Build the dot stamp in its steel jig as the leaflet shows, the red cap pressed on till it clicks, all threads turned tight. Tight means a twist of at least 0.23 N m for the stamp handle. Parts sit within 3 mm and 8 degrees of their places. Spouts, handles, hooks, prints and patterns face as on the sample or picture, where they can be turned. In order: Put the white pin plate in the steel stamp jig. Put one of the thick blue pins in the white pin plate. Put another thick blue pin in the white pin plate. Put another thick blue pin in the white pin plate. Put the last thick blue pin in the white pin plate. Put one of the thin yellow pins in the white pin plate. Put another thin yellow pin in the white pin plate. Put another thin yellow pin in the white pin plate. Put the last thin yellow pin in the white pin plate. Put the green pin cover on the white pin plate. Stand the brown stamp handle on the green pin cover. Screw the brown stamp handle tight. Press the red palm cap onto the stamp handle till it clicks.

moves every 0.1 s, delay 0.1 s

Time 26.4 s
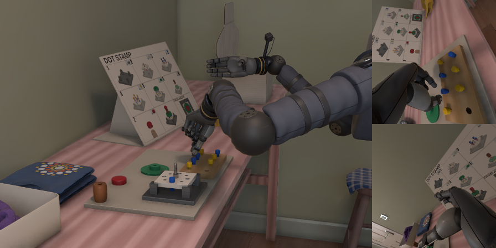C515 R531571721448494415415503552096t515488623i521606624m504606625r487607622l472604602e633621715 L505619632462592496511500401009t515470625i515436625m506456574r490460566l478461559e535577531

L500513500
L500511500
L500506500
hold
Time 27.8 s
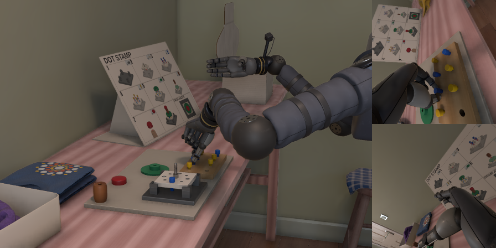C515 R531571721448494415415503552096t515488623i521606624m504606625r487607622l472604602e633621715 L505624632462592496511500401002t515465624i516440625m506456572r490460564l479461558e536579531

L500483499m500500497r500500497
L498476494500499501500m500500497l500500498
L495474487500498500500m500500497r500500497l500500498
L488475475501497500500
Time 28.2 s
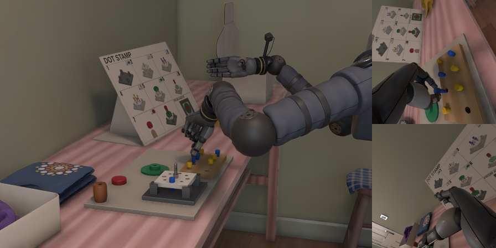C515 R531571721448494415415503552096t515488623i521606624m504606625r487607622l472604602e633621715 L504616630461592495512500401002t515465624i516440625m506456569r490460561l479461555e535575529

L483479463501496500500m500500497r500499498l500499498
L480483456501495500500
L479488453500495500500
L478492452500495500500m500500498r500499499l500499499
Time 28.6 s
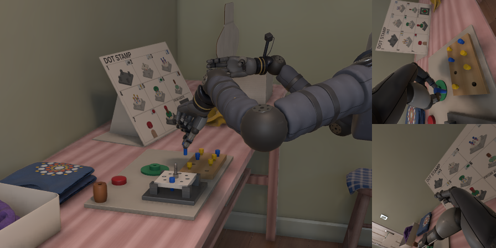C515 R531571721448494415415503552096t515488623i521606624m504606625r487607622l472604602e633621715 L498608616462592494518501402002t515465624i516440625m506456566r490459559l478460553e540570518

L478496453501495500500
L480501457501496500500
L483506464500496500500
L489511477
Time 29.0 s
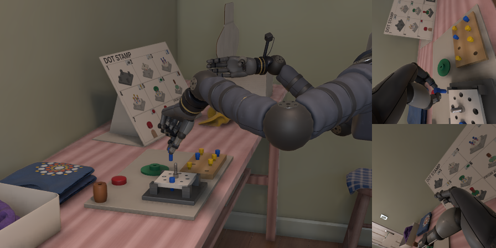C515 R531571721448494415415503552096t515488623i521606624m504606625r487607622l472604602e633621715 L489606595462592493525502403002t515465624i516440625m506456564r490458558l478459552e550566506

L494513489
L498509496
hold
hold
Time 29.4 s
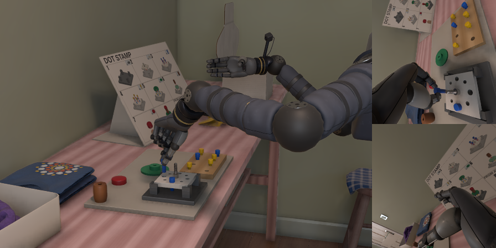C515 R531571721448494415415503552096t515488623i521606624m504606625r487607622l472604602e633621715 L486611589462592492527502404002t515465624i516440625m506456564r490458558l478459552e553566503

hold
hold
L500502500501500499500
L499504500501500498500
L499505499
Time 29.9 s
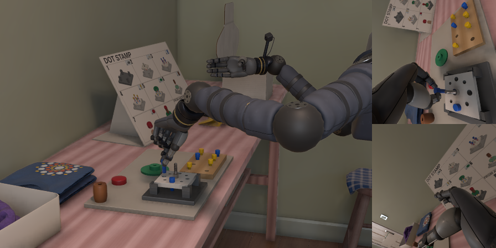C515 R531571721448494415415503552096t515488623i521606624m504606625r487607622l472604602e633621715 L486612589464593492527503404002t515465624i516440625m506456564r490458558l478459552e553566503

L500505500
L500506500
L500505500e500496499
L500503500e500496499
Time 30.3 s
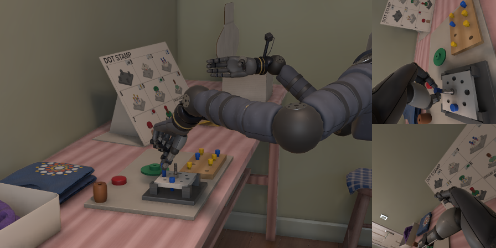C515 R531571721448494415415503552096t515488623i521606624m504606625r487607622l472604602e633621715 L486614589464593492527502404002t515465624i516440625m506456564r490458558l478459552e553566504

hold
hold
hold
L500506500t500496499i501504499
L500511500t500499500i500501500
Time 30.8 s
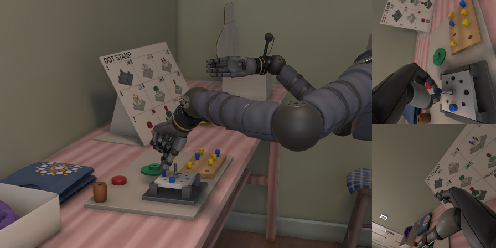C515 R531571721448494415415503552096t515488623i521606624m504606625r487607622l472604602e633621715 L486615589464593493527503404002t515465624i516440625m506456564r490458558l478459552e553566504

L501511500t500502500i500499500
L501508500t500503500i499497500
Lt500503500i499497500
L500501500
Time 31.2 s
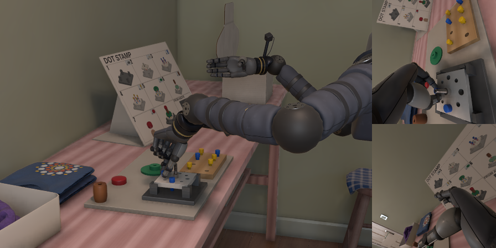C515 R531571721448494415415503552096t515488623i521606624m504606625r487607622l472604602e633621715 L486619589464593492527503404006t515467624i515438626m506456564r490458558l478459552e553567504

Li500499500
Lt501502500
hold
L500500500
L500492500t501502500
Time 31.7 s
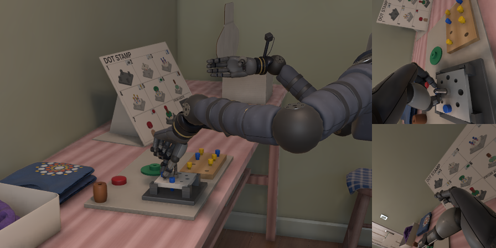C515 R532571721448494415415503552096t515488623i521606624m504606625r487607622l472604602e633621715 L486619589464593492527502404007t515468624i515436626m506456564r490458558l478459552e553567504

L500483501t501502500
L502478506500501500500m500501503r500500502l500501502
L506477514500504500500m500501505r500502503l501502503
L512481526499507501500m500500504r500501506l501502503
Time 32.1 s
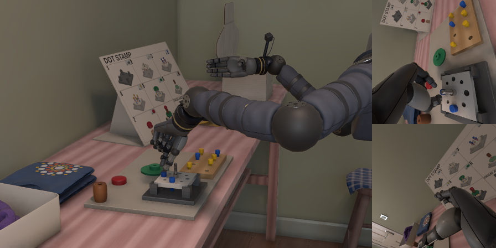C515 R531571721448494415415503552096t515488623i521606624m504606625r487607622l472604602e633621715 L486613590464593493526503404009t516470624i515436626m506456565r490459558l478459553e552565504

L516486537499510501500m500500502l501502503
L519492544500512500500m500500502l500500502
L520497546500513500500m500500502r500500502l500500502
L520501546499513501500m500500502r500500502
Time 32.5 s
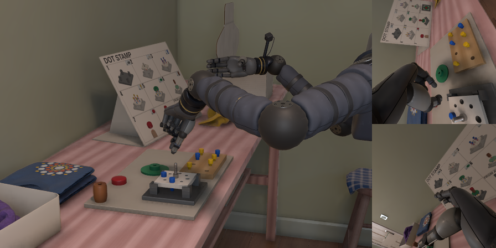C515 R531571721448494415415503552096t515488623i521606624m504606625r487607622l472604602e633621715 L494606607462593498510502400009t516470624i515436626m507457569r490460564l479461557e544568514

L520504546499512501500m500500502l500500502e480506530
L520507546500512500500m500500502
L519510545500513500500m500500502
L518515541500512501500m500500502
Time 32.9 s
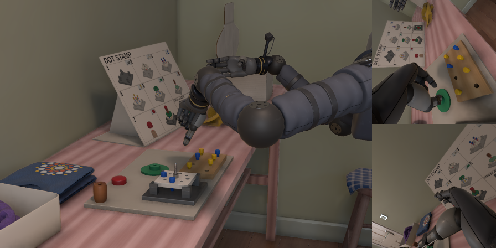C515 R531571721447494415415503552096t515488623i521606624m504606625r487607622l472604602e633621715 L502609628462592504491501400009t516470624i515436626m507457572r490460566l478461559e535572528

L516518536500510501500
L511519524500507500500m499499502
L506517512500504500500
L502510504
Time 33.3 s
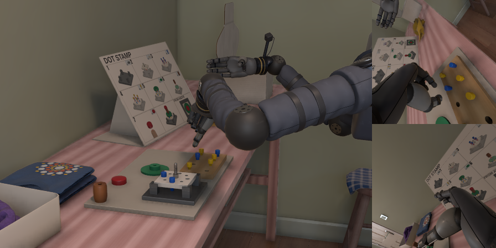C515 R531571721447494415415503552096t515488623i521606624m504606625r487607622l472604602e633621715 L508616642462592509477500403009t516470624i515436626m506457574r490460566l478461559e532577537

hold
L500500500
hold
L500501500
L501506500
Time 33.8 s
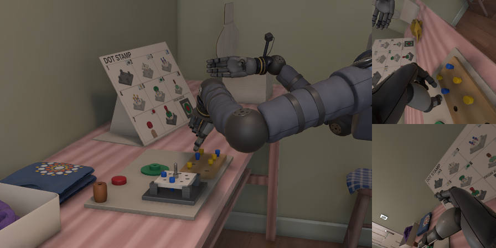C515 R531571721448494415415503552096t515488623i521606624m504606625r487607622l472604602e633621715 L508618642462592509477500403009t516470624i515436626m506456575r490460566l478461559e532577537

L501512500
L501513500
L500511500
L500507500
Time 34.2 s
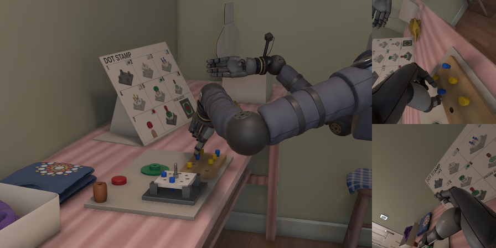C515 R531571721448494415415503552096t515488623i521606624m504606625r487607622l472604602e633621715 L508623642462592509477500403009t516470624i515436626m506456575r490460566l478461559e533580537

hold
hold
hold
Lt499496501i500506500
hold
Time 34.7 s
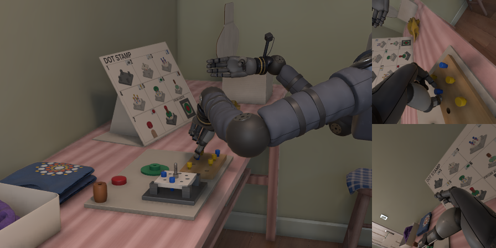C515 R531571721448494415415503552096t515488623i521606624m504606625r487607622l472604602e633621715 L508624642462592509477500403008t515470624i515437626m506456575r490460566l478461559e533580537

Lt500495500i501507500
Lt500496500i501506500
Lt501494498i501506498m500500499r500500499
Lt501491497i501509496m501500497r500500497l501499498
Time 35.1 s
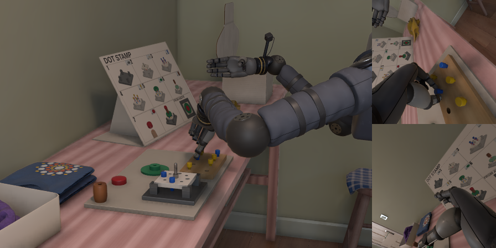C515 R531571721448494415415503552096t515488623i521606624m504606625r487607622l472604602e633621715 L508624642462592509477500403004t515467625i516441627m506456574r490460566l478461559e533580537

L500496500
L500489500t501489497i502510497m500500497r500500497l501499497
L500480497500499500500m500500497r500500497
L500474491500498500500t500490498m500500497r500500497l500500498
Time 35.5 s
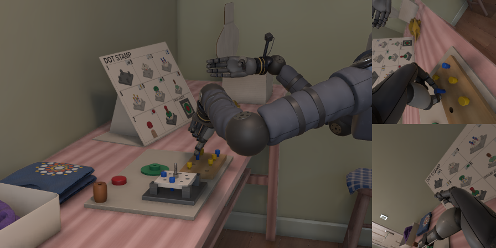C515 R531571721448494415415503552096t515488623i521606624m504606625r487607622l472604602e633621715 L508619642462592509477500403003t515466625i516441626m506456571r490460562l479460556e533578537

L498473481501495500500m500500497r500500497l500500498e502483484
L495476467501491500500
L494480457500488500500t501490497m500500497r500499498l500499498
L494484452500487500500
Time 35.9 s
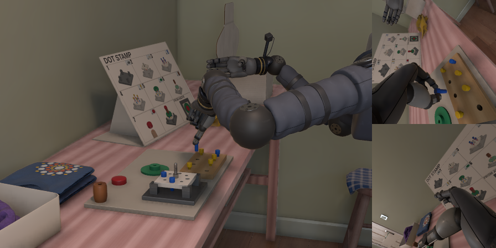C515 R531571721448494415415503552096t515488623i521606624m504606625r487607622l472604602e633621715 L506609629461592505490501401003t515466625i516441626m506456567r490459559l479460554e536571525

L494488450501487500500m500500497
L493492449501487499500r499499499l500499499
L493495448500487499500
L493499448500487500500
